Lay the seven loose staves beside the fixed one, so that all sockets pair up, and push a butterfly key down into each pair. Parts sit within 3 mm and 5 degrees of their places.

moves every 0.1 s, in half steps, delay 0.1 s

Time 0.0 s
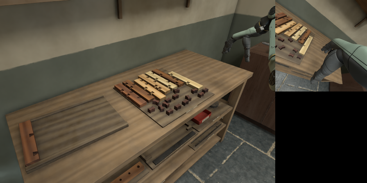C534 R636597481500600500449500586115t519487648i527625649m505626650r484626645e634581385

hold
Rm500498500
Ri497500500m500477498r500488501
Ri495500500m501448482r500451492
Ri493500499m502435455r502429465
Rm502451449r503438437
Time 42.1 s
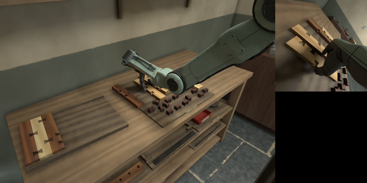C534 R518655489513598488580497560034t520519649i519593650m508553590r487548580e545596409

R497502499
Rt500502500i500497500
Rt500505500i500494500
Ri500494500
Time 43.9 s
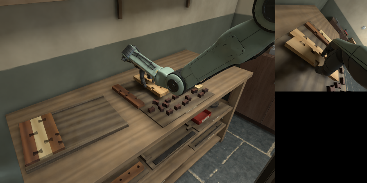C534 R518647489511599489581497559026t519524649i519587650m508552578r487550570e545597409

hold
Rm500501499r500501499
hold
hold
R485484490500488500500
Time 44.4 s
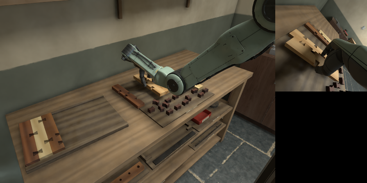C534 R518646489512599489581497559027t519524649i519587650m508554576r487551568e545597409

R470470476500474500500
R454478462500462500500
R442494453500452500500
R438500451500448500500
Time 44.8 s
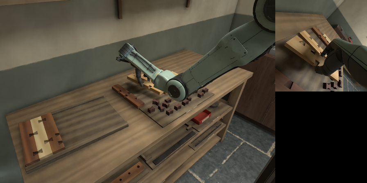C534 R510642483514599492565497576027t519524649i519587650m508554576r487551568e545600403

R437500449500446500500
R438500451500446500500
R438500451498446501500
R438500451498448501500
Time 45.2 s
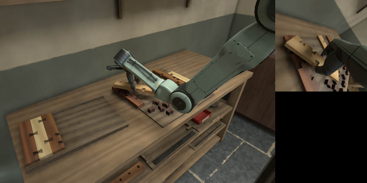C534 R496642472517599498528497596027t519524649i519587650m508554576r487551568e547606392

R437500449498448501500
R437500449499446503500
R438498451499446503500
R439498452498448501500
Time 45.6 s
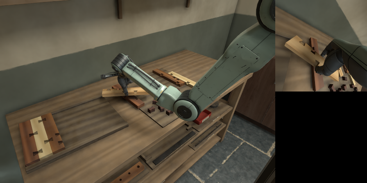C534 R482642461516599505487497599027t519524649i519587650m508554576r487551568e550609384

R438500451498448501500
R438500451499446503500
R438500451499446503500
R438500451498446501500
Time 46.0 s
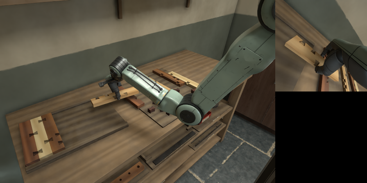C534 R468642450513599511448498585027t519524649i519587650m508554576r487551568e551611380

R438500451498446501500
R439498452499448503500t503524495
R439498452498448501500
R439500452498446501500
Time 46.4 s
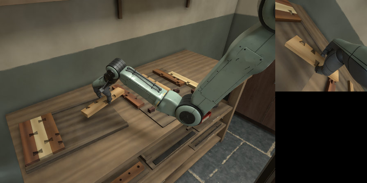C534 R454642439508599515418498557027t520524649i519587650m508554576r487551568e550610379

R439500452497446502500
R438498453497446502500
R438498453498448501500
R439498452498448501500
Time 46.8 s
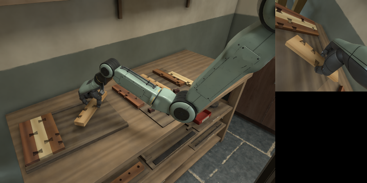C534 R439642428501599516402498518027t521524649i519586650m508554576r487551568e545608381

R439498452497446502500
R438498453497446502500
R439498455498446501500
R440500454498448501500
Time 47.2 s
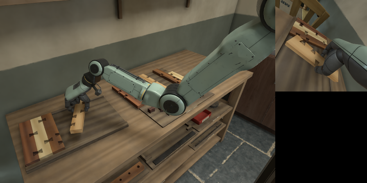C534 R425642417495599515403498477027t521524649i519586650m508554576r487551568e535602384

R444502456497452499500
R462508471497466499500
R481516488498482501500
R492520495498492501500
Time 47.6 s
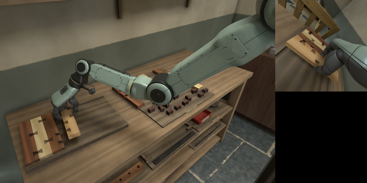C534 R415644409491599513415499448027t521524649i519586650m508554576r487551568e523592388

R495514496498496501500
R496510498498496501500
R496506498
R499502498
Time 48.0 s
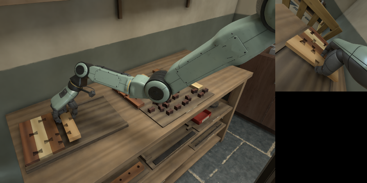C534 R414648408490599511417498444027t521524649i519586650m508554576r487551568e521590389

R500500500500500500500
hold
hold
hold
R501510502505496501500t500524495
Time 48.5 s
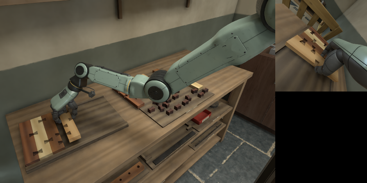C534 R413648408490599511417498444027t521524649i519586650m508554576r487551568e521590389

R501520502509494504500
R500522500508496505500
R502518499
R502512496500500500500
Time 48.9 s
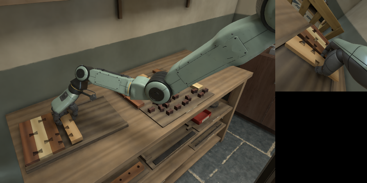C534 R413651409487598516419499442027t519524649i519586650m508554576r487551568e522591388

R502506496
R502502496499500498500
hold
R502502499496500498500
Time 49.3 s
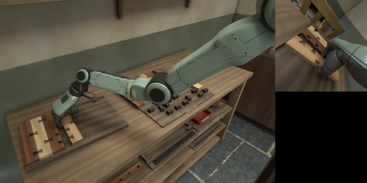C534 R414654408488598515419499442027t519524649i519586650m508554576r487551568e522591388

R500508500494500497500
R499508503
R499506503t502518496i503483496
Rt501506499i501494499
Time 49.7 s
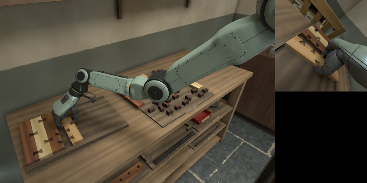C534 R414655408489599512419498442027t519524649i519586650m508554576r487551568e520590389

Rt499500500i500501500
R498502501499500498500t500499500
Ri500501500
Rt500499500
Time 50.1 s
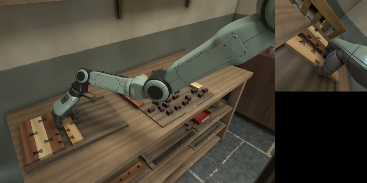C534 R414655408489599512419499442030t519522649i519588650m508554576r487551568e520589389

Rt500498500i500503500
Rt500496500i500504500
hold
Rt500499500m500499505r500498504
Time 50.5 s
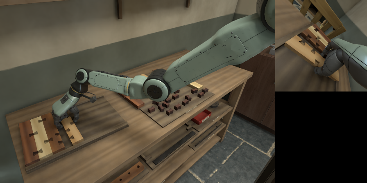C534 R414655408490599512419499442035t519519649i519592650m508554576r487551568e520589389

R501498502499500503500m500499507r500497507
R504492502493500511500t500501500m500500507r500498509
R506488503486500520500t500501500m500500507r500499507
R506488503482500525500m500500506r500500505
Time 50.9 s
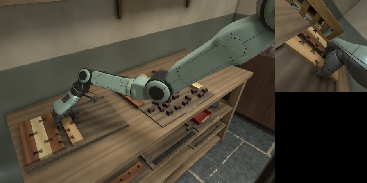C534 R414654408484598509419492442035t520519649i519593650m508553583r487549575e522590389

R504490502483500522500m500499505
R491494496489500513500r500500502
R481498488m500500502
R475500482t500501500
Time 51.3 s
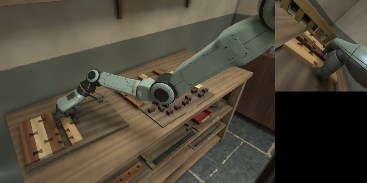C534 R413652407471596499421475444035t519519649i519593650m508552589r487548579e527594391

R476500484
R484500489
R491500493t500502500
R496500498
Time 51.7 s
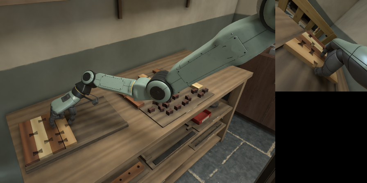C534 R408652404471596499421476444035t519519649i519593650m508553590r487548580e523591390

R499498498
R500490500502500499500
R503482501504500495500
R500468500509500488500t500502500
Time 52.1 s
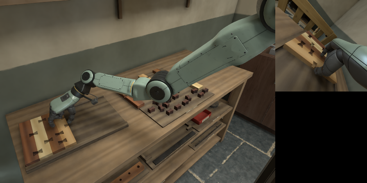C534 R408651404472596500421477444034t520519649i519593650m508553590r487548580e523591390

R499462498511500484500t500501500
R496472498507500489500t500499500
Rt500499500
hold
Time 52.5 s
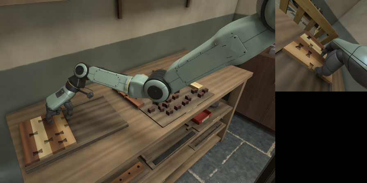C534 R408645404480598506419487442033t520520649i519593650m508553590r487548580e520589389

hold
R520486518
R541476538502500499500
R563484560502498499500
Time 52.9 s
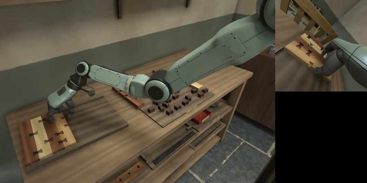C534 R411643407481598506419488442034t520520649i519593650m508553590r487548580e521590389

R581496578501498497500
R589500584502498496500
R590500586502498496500
R590502586502498496500
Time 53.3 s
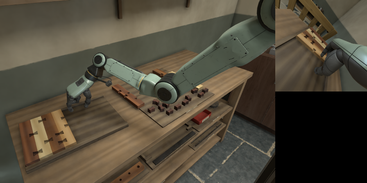C534 R429641424482598508420490441034t520520649i519593650m508553590r487548580e531596394

R590500586502498496500
R590500586502498496500
R590500586502498496500
R590502586501498495500
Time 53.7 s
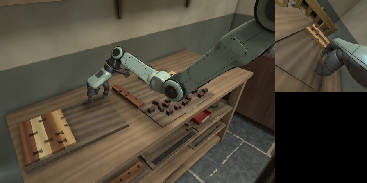C534 R449641443483598509421492440034t520520649i519593650m508553590r487548580e541599401

R589500584501498495500
R589500584502498496500
R590500586502498496500
R589502584502498496500
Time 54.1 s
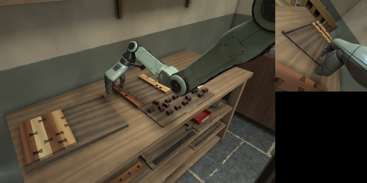C534 R469642462485598510421494439034t520520649i519593650m508553590r487548580e548598409

R581506578502498496500
R553516550502498496500
R522522522
R509522507
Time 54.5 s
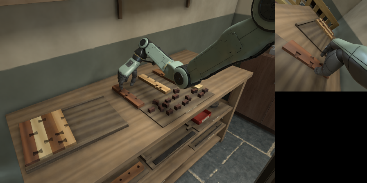C534 R484644476486598511422496437034t520520649i519593650m508553590r487548580e554595418

R506516506
R505512504
R502506503
R501504502
